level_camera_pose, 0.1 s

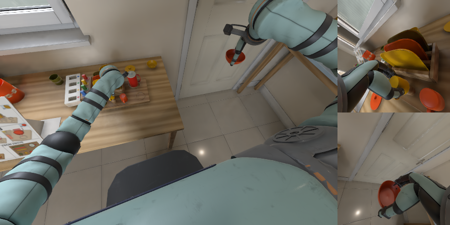R 266 307 406, 0 100 0, 45 0 89, 64, tips 13 0 105, 18 77 106, 3 76 105. L -302 550 396, -3 100 0, 93 2 -37, 29, tips 13 -18 105, 18 -59 105, 4 -60 105. Base. Camera 650, 3 89 46, 100 -4 0
R567577352500600500545500589064t500500500i500500500m500500500 L425637349497600500593502463029t500500500i500500500m500500500 B500500500

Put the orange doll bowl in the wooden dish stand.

R567577352500600500545500589048t500508501i500497500m500497501 L425639349497600500593503463014t501487497i499507499m500505498
